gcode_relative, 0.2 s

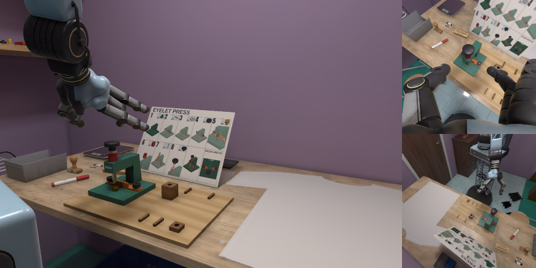R 505 448 284, 52 51 -69, 71 -71 1, 84, tips 0 -55 176, 30 122 159, 0 52 178, -30 125 157. Base. Camera 140 -244 405, 73 65 -21, 66 -75 0

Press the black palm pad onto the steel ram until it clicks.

M2
